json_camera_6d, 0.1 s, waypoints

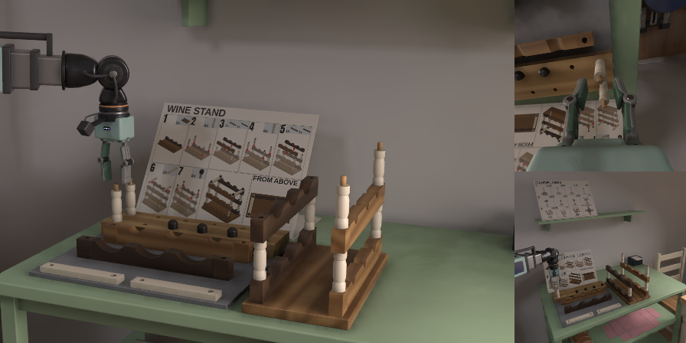R -313 9 1649, -1 97 23, -89 -11 44, 40. Camera 1336, 1 -97 -23
{"arm": {"position": [-0.313, 0.009, 1.649], "rotation": [-0.458, 0.198, -0.867, -0.889, -0.115, 0.444], "gripper": 0.040}}

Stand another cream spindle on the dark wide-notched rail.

{"arm": {"position": [-0.314, 0.069, 1.663], "rotation": [-0.466, 0.200, -0.862, -0.885, -0.122, 0.450], "gripper": 0.041}}
